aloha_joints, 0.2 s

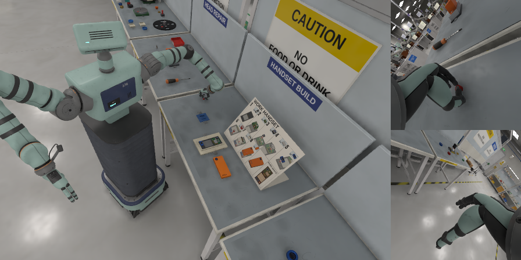R joints 20 147 -51 142 32 -5 98, 308 -411 209, 0 0 -100, 100 0 0, 81, tips 13 -10 103, 18 89 104, 3 90 105. L joints -15 85 -12 87 128 -117 -138, 169 595 5, 0 0 -100, 99 17 0, 4, tips 15 -26 90, 15 -49 91, 5 -37 58. Torso joints 270. Base. Camera 885 -397 1041, -40 52 -75, 73 67 8
[-0.256, 1.488, -0.211, 1.522, 2.243, -2.042, -2.415, 0.05, 0.015, -0.026, 0.090, 0.015, -0.049, 0.091, 0.005, -0.037, 0.058, 0.347, 2.564, -0.887, 2.470, 0.552, -0.088, 1.708, 1.00, 0.013, -0.010, 0.103, 0.018, 0.089, 0.104, 0.003, 0.090, 0.105, 0.270, 0.000, 0.000, 0.000]

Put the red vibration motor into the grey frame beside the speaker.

[-0.259, 1.493, -0.209, 1.529, 2.247, -2.041, -2.412, 0.02, 0.015, -0.027, 0.090, 0.015, -0.046, 0.090, 0.005, -0.037, 0.057, 0.347, 2.565, -0.886, 2.470, 0.552, -0.088, 1.708, 1.00, 0.013, -0.010, 0.103, 0.018, 0.089, 0.104, 0.003, 0.090, 0.105, 0.270, 0.000, 0.000, 0.000]
